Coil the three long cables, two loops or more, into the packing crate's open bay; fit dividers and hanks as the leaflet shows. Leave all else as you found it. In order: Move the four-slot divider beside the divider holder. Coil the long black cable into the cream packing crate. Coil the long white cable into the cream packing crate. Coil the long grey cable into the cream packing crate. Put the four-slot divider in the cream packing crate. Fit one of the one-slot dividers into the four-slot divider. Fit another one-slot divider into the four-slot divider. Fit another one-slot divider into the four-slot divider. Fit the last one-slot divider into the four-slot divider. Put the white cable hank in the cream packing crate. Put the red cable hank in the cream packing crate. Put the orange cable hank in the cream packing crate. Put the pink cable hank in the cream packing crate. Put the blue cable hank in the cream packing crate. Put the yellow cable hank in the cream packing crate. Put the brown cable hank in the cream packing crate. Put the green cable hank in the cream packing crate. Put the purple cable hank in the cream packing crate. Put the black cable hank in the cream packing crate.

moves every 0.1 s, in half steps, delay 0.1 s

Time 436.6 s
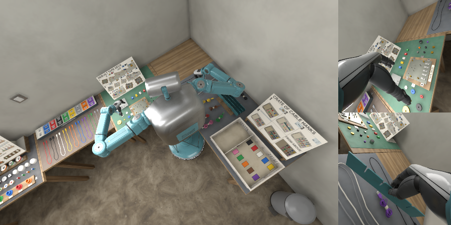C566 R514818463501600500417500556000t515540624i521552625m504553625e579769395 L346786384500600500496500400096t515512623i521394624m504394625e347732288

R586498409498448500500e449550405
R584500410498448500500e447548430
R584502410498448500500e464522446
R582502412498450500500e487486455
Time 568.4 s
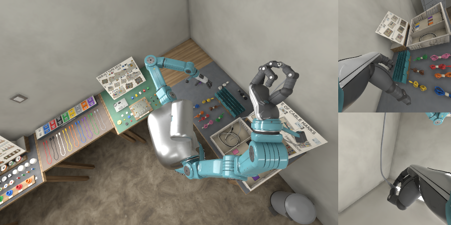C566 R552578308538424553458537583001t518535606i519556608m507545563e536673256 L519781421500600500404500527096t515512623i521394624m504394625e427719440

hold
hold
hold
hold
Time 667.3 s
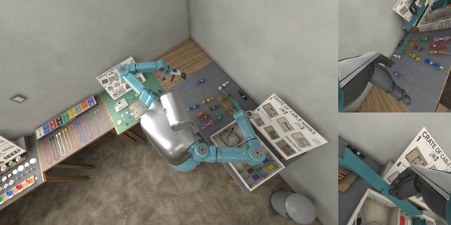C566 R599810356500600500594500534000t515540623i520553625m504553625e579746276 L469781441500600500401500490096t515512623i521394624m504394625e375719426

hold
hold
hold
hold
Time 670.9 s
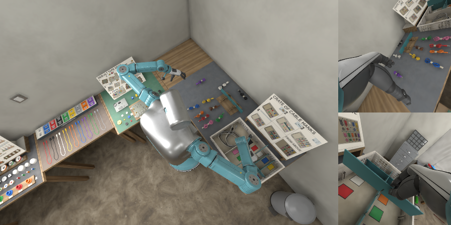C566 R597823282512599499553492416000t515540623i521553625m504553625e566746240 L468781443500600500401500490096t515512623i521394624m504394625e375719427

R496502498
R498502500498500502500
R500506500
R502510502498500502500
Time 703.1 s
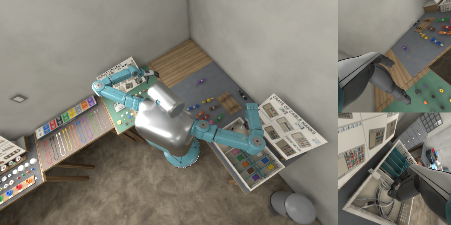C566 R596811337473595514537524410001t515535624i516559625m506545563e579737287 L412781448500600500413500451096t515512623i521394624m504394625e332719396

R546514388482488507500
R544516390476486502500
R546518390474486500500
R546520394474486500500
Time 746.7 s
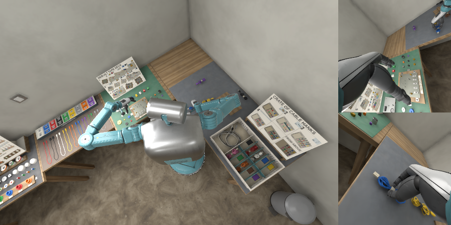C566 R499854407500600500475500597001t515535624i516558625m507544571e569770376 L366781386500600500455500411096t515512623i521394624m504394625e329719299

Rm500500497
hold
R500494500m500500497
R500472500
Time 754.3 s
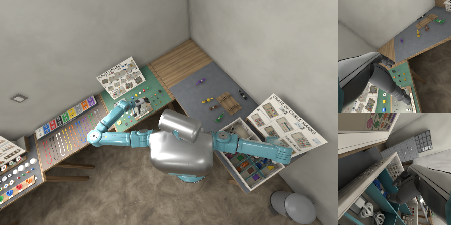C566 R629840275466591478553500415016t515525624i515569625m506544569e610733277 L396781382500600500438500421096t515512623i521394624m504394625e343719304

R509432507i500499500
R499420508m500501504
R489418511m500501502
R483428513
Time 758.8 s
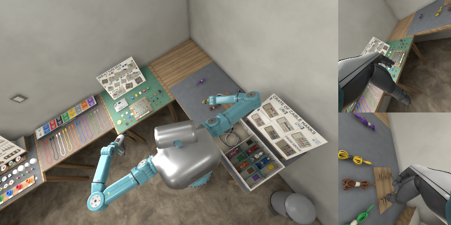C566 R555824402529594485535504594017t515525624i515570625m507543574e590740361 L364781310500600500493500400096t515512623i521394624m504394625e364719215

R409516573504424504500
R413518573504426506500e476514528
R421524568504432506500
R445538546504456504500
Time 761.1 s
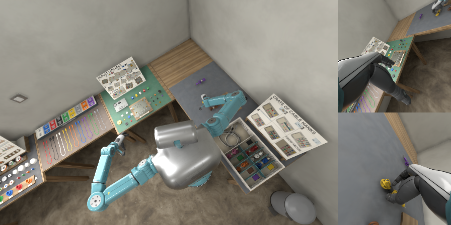C566 R529854421527596509466500594017t515525624i515570625m507543574e575758374 L364781310500600500493500400096t515512623i521394624m504394625e364719215

R500500500
hold
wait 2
Rt500505500i500496500
hold
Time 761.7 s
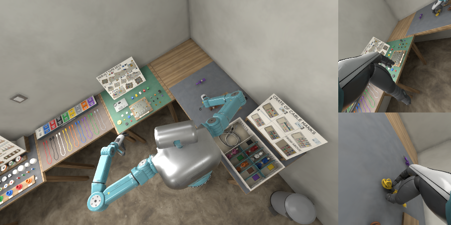C566 R529854421527596510466500594017t515525624i515570625m507543574e574758374 L364781310500600500493500400096t515512623i521394624m504394625e364719215

Rt500505500i500496500
Rt500504500i500496500
Rt500504500i500496500
Rt500504500i500495500
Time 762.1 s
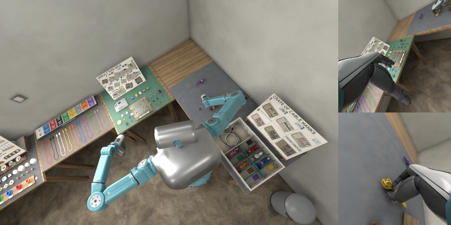C566 R529854421527596510466500594008t515531624i515564625m507543574e574758374 L364781310500600500493500400096t515512623i521394624m504394625e364719215

Rt500504500i500495500
Rt500505500i501495500
Rt500501500i500499500
Rt500504498i501495498m500500499
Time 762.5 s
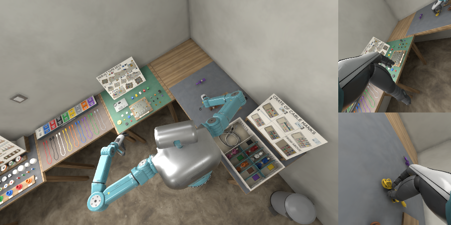C566 R529854421527596510466500594003t515534625i516561626m507543575e574758374 L364781310500600500493500400096t515512623i521394624m504394625e364719215

Rt500508497i501491497m500500497
Rt501510496i502490496
Rt501510497i501492497m500500497
Rt501510497i501491497m500500497
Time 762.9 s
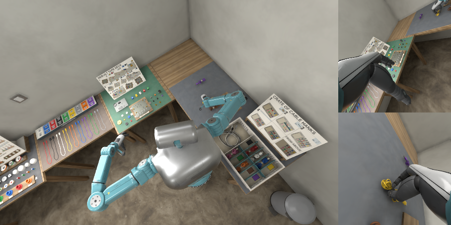C566 R529854421527596510466500594001t515535624i516559625m507543572e574758374 L364781310500600500493500400096t515512623i521394624m504394625e364719215

Rm500500497
Rm500500497
hold
R500488500m500500497
R500466500
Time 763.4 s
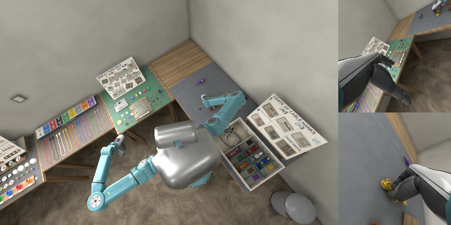C566 R529854421527596510466500594001t515535624i516559625m507544568e574758374 L364781310500600500493500400096t515512623i521394624m504394625e364719215

R500440500m500500497
R498420498
R494410494m500500497
R487408487
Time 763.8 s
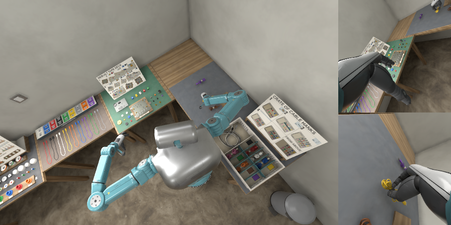C566 R528842421527596510466500594001t515535624i516559625m507544565e579752372 L364781310500600500493500400096t515512623i521394624m504394625e364719215

R476410478
R464418469m500501499
R455428459
R448436454
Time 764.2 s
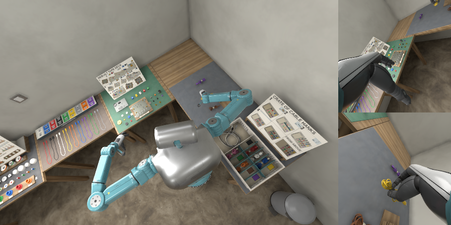C566 R524823417527596510466500594002t515535624i516559625m507544563e583746370 L364781310500600500493500400096t515512623i521394624m504394625e364719215

R450446454e483496519
R459456463
R472472476
R487488489
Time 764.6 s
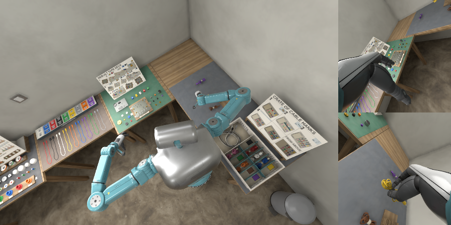C566 R514811408527596510466500594002t515535624i516559625m507545562e580745373 L364781310500600500493500400096t515512623i521394624m504394625e364719215

hold
hold
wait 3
R498500500
hold
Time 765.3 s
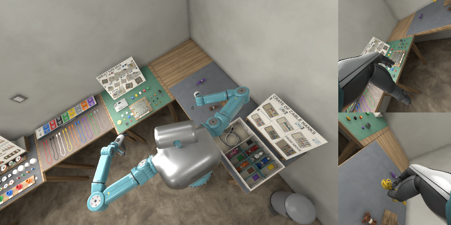C566 R512810406527596510466500594002t515535624i516559625m507545562e579745374 L364781310500600500493500400096t515512623i521394624m504394625e364719215

hold
hold
B500500498
B500499491
B499497481
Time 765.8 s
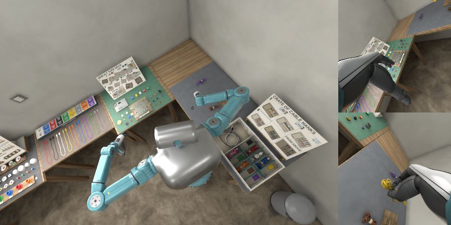C566 R512810406527596510466500594002t515535624i516559625m507545562e579745374 L364781310500600500493500400096t515512623i521394624m504394625e363719216

B499496471
B499495462
B499494454
B498493447
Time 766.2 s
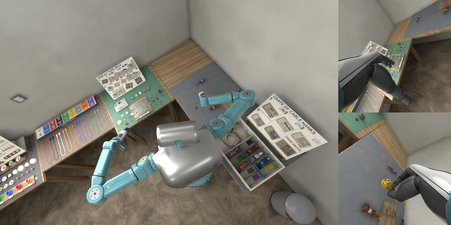C566 R524810404528596507474500597002t515535624i516559625m507545562e588745366 L368781320500600500485500401096t515512623i521394624m504394625e360719226

Rt502510497 B497492440
B497491433
B497491428
B497491425
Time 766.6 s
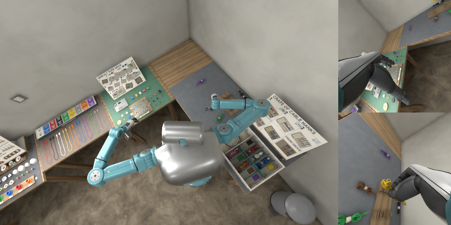C566 R550810394529596502492500600002t516535624i516559625m507545562e606745346 L381781341500600500467500406096t515512623i521394624m504394625e356719250

B497490423
B497490421
B497490421
B497490422
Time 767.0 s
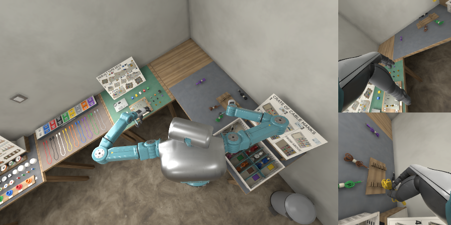C566 R580810376528596495516500599002t516535624i516559625m507545562e623745315 L404781364500600500446500416096t515512623i521394624m504394625e358719281

B497490424
B497491428
B497491433
B498492438
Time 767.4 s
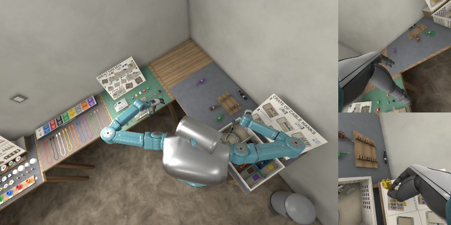C566 R605810351526596489538500592002t516535624i516559625m507545562e632745282 L430781380500600500428500431096t515512623i521394624m504394625e366719311

B498493445
B498494453
B499495461
B499496470
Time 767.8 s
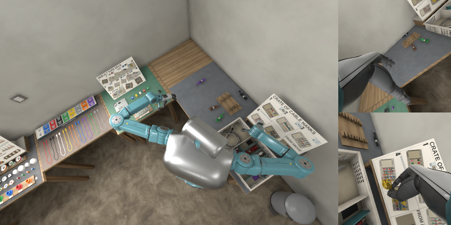C566 R618810332524596485552500585002t516535624i516559625m507545562e634745257 L450781388500600500418500443096t515512623i521394624m504394625e377719331

B499497480
B500499489
hold
hold
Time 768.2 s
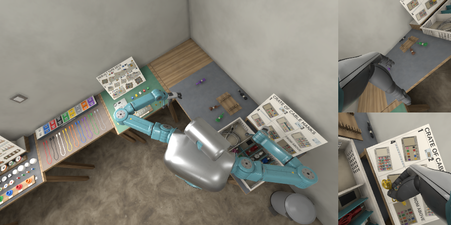C566 R623810321523596483559500581002t516535624i516559625m507545562e633745247 L461781390500600500413500450096t515512623i521394624m504394625e382719338

hold
hold
R512500479495488508500
R523502456489472517500
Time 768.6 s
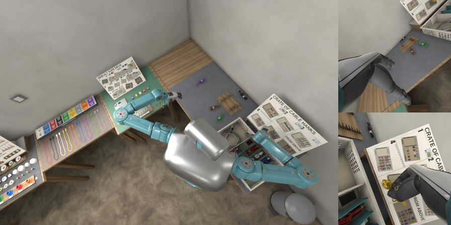C566 R623810321523596483559500580002t516535624i516559625m507545562e633745247 L461781391500600500413500450096t515512623i521394624m504394625e382719338

R533502429484458523500
R538502415480450528500
R538504411480446532500
R533506409480446534500
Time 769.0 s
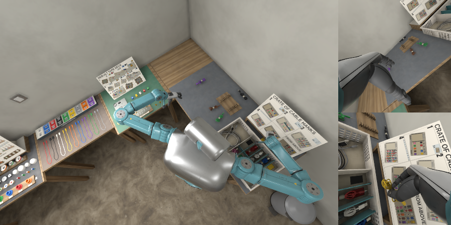C566 R629811307514596476534518592002t516535624i516559625m507545562e628737228 L461781391500600500413500450096t515512623i521394624m504394625e382719338

R529508408489450537500
R523512408497454540500
R519516404501456544500
R513520399503454546500e493512488
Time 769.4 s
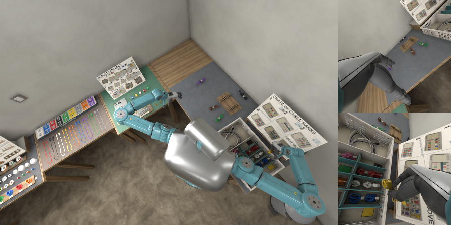C566 R635812288499595470492529595002t516535624i516559625m507545562e622730217 L461781391500600500413500450096t515512623i521394624m504394625e382719338

R507530403505454546500e507518508
R500546414505458544500e520524527
R497564438500470532500
R498574470499484514500
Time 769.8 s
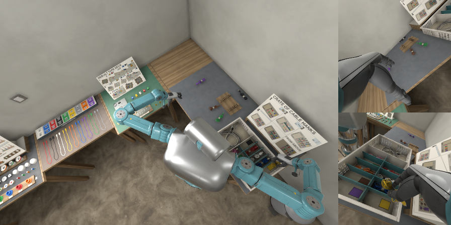C566 R636819267477592470455518587002t516535624i516559625m507545562e622733217 L461781391500600500413500450096t515512623i521394624m504394625e382719338

R497578488
R498574496
R500562500
R500546500
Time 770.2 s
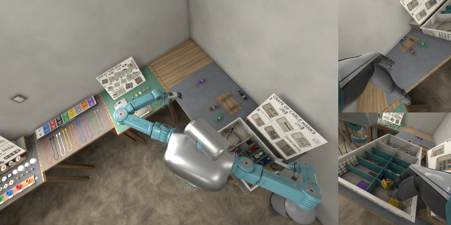C566 R636835263473591468448515584002t516535624i516559625m507545562e628739227 L461781391500600500413500450096t515512623i521394624m504394625e382719338

R500528500
hold
hold
hold
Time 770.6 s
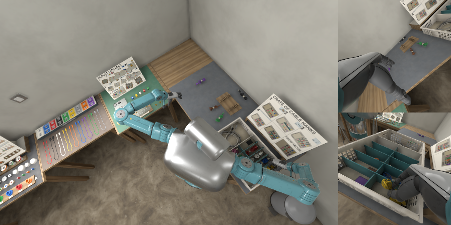C566 R636842263473591467448515584002t516535624i516559625m507545562e629742231 L461781391500600500413500450096t515512623i521394624m504394625e382719338

hold
R500500500t501507498i501494498
Rt500502500i500498500
Rt500499500i500501500
Rt500499500i500501500
Rt500498500i500502500
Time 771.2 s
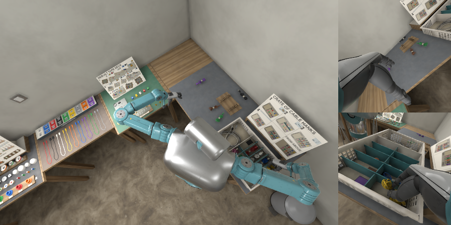C566 R636842263474591467448515584003t516534624i516560625m507545562e629742231 L461781391500600500413500450096t515512623i521394624m504394625e382719338

Rt500498500i500502500
R502494502t500493500i500506500m500500502
R506484504t500493500i500507500m500499505
R513466507t500494500m499499508
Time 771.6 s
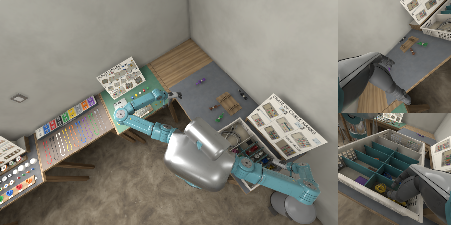C566 R636841263474591467448515584008t515531624i516563625m507545563e629742231 L461781391500600500413500450096t515512623i521394624m504394625e382719338

R517448509t500495500m499499508
R509422511t500498500m500500506
R497406512m500500503
R485410515m500500502
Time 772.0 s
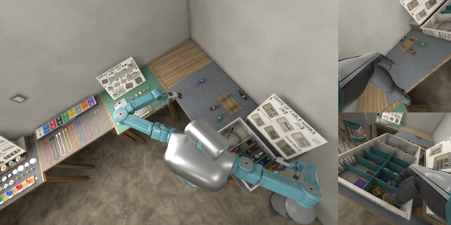C566 R638830265474591467448515584017t515525624i516569625m506543572e627738226 L461781391500600500413500450096t515512623i521394624m504394625e382719338

R479428518
R487460513
hold
hold
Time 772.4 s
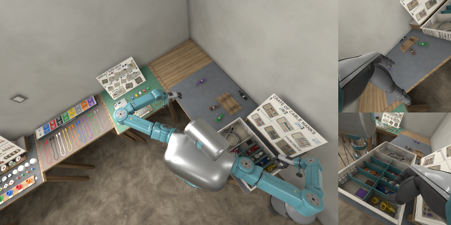C566 R635815268474591467448515584017t515524624i516569625m506543574e624733219 L460781391500600500413500450096t515512623i521394624m504394625e382719338

R498500500
hold
R500500500
B500501501
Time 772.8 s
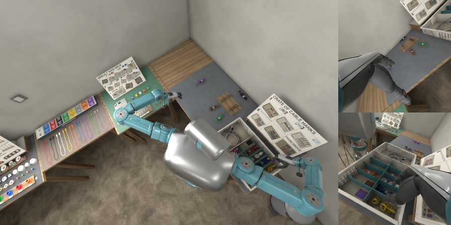C566 R635815268474591467448515584017t515524624i516569625m506543574e624733219 L461781391500600500413500450096t515512623i521394624m504394625e382719338

B495508508
B488520520
B480533533
B475542541
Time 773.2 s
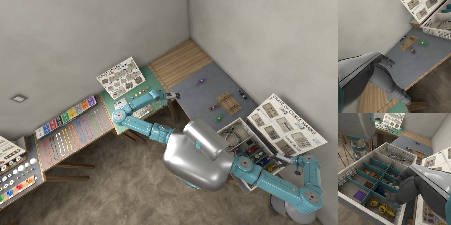C566 R632816272474591467446515583017t515524624i516569625m506543574e621733222 L454781389500600500415500448096t515512623i521394624m504394625e376719335

B473544543
B475539539
B481529530
B490516517
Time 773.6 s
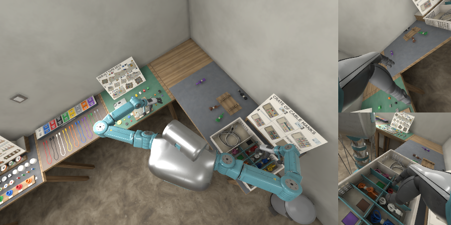C566 R608815286479591464436515575017t515524624i516569625m506543574e605733235 L417781380501600500422501437096t515512623i521394624m504394625e348719316

hold
R506504502
hold
hold
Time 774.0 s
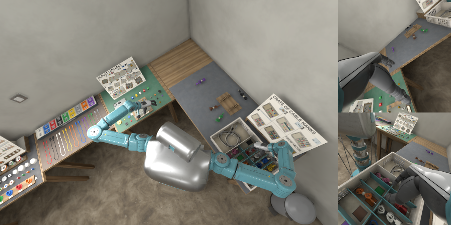C566 R604815288480591463433515573017t515524624i516569625m506543574e601733238 L410781377500600500424500435096t515512623i521394624m504394625e342719311

hold
hold
hold
hold
